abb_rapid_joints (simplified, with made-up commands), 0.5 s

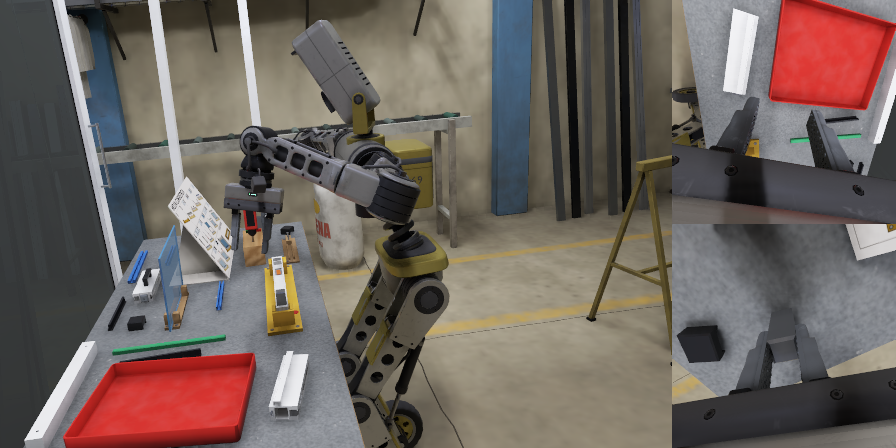R joints 80 76 -107 50 -74 68 -101, 365 -655 799, 0 0 -100, 95 -32 0, 24. L joints 132 84 -107 118 92 -104 -68, 364 402 1062, 21 14 -97, 97 -19 18, 50. Torso joints 377. Base. Camera 312 1485 1436, -11 -95 -31, -99 14 -8
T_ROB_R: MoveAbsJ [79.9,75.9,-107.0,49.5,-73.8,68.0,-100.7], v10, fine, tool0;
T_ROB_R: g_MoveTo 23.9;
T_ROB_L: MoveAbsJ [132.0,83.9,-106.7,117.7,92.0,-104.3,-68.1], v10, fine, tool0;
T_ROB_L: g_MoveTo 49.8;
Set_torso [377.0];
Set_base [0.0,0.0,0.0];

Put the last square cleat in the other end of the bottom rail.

T_ROB_R: MoveAbsJ [88.6,80.8,-103.8,55.8,-81.6,77.0,-98.3], v150, fine, tool0;
T_ROB_R: g_MoveTo 0.0;
